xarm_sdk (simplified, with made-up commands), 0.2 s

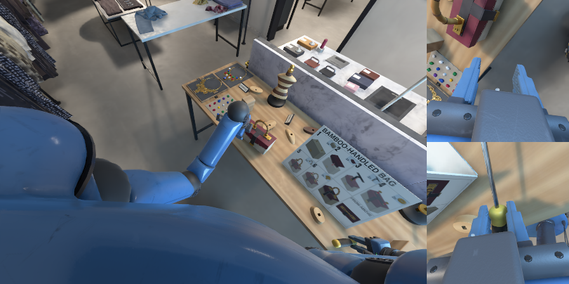R 245 -574 916, 26 18 -95, -89 -35 -31, 26. L 530 17 1098, 32 -14 -94, -93 17 -34, 50. Base. Head 18 60. Camera 93 20 1719, 47 15 -87, 31 -95 0
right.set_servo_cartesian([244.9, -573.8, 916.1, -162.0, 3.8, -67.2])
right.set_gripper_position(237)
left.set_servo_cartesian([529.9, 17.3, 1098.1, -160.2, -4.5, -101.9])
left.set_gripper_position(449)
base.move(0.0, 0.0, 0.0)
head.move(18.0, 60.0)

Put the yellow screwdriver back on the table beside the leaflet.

right.set_servo_cartesian([258.7, -618.6, 898.1, -167.8, 1.9, -65.0])
right.set_gripper_position(0)
left.set_servo_cartesian([530.2, 17.6, 1097.9, -160.2, -4.5, -101.9])
base.move(0.0, -0.1, 0.0)
head.move(17.9, 60.0)
